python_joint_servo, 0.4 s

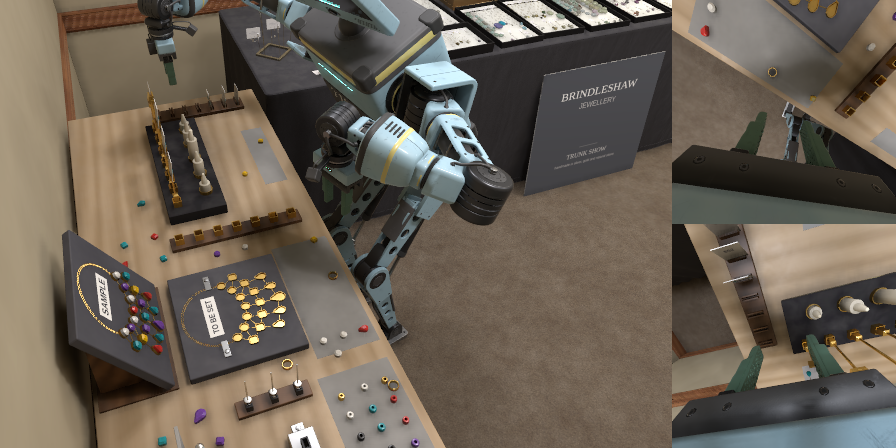R joints 149 70 -114 102 -78 94 41, 469 -425 181, -1 1 -100, 19 98 1, 61. L joints 126 73 -80 135 105 -101 73, 348 307 182, -1 0 -100, 16 -99 0, 48. Torso joints 394. Base. Camera 875 1132 1033, -39 -62 -68, -85 52 2
right.servo_j([2.601, 1.222, -1.992, 1.782, -1.363, 1.633, 0.716])
right.gripper.move(0.061)
left.servo_j([2.192, 1.282, -1.397, 2.356, 1.824, -1.757, 1.266])
left.gripper.move(0.048)
torso.move(0.394)
base.move(0.000, 0.000, 0.000)

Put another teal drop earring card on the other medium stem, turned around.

right.servo_j([2.568, 1.535, -1.995, 2.062, -1.510, 1.641, 0.713])
